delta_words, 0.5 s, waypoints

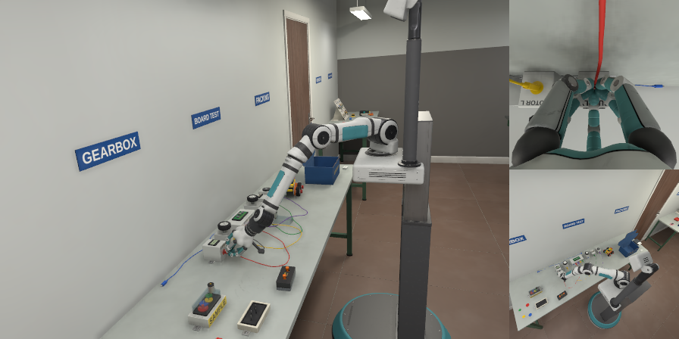R -174 796 1473, -65 71 26, -75 -57 -34, 4, tips 0 -12 146, 13 -1 146, 6 7 144, -5 6 143, -6 -5 143. Base. Camera 843, -2 28 96, 100 8 0

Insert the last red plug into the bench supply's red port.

R left 8 up 3 away 6 tipaway 0 close 4t500512493i482503489m491489491r507491493l511506492 B500500500
